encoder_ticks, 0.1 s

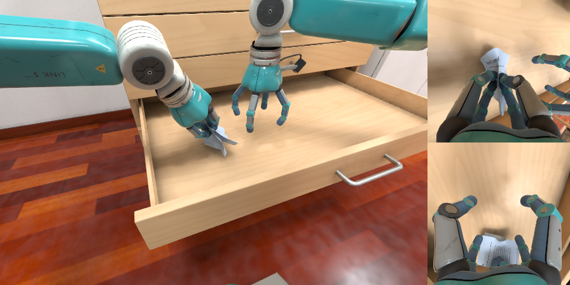R joints 60 55 -42 110 59 -97 -75, 496 -266 366, 0 -6 -100, -67 74 -4, 92, tips 0 -53 123, 53 0 123, 0 53 123, -53 0 123. L joints 89 17 -78 84 -133 51 54, 505 -144 356, 24 -51 -83, 71 -50 51, 3, tips 0 6 124, 10 0 125, 0 -10 124, -7 0 125. Torso joints 17. Camera 164 -29 607, 72 -27 -64, -34 -94 0
2725,2674,1574,3300,2715,942,1190,92,0,-53,123,53,0,123,0,53,123,-53,0,123,3061,2238,1158,3001,532,2634,2661,3,0,6,124,10,0,125,0,-10,124,-7,0,125,17

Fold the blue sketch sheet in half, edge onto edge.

2725,2674,1574,3300,2715,942,1190,93,0,-53,123,53,0,123,0,53,123,-53,0,123,3001,2246,1175,3029,398,2574,2727,0,0,-21,104,-28,0,93,0,26,94,28,0,92,17
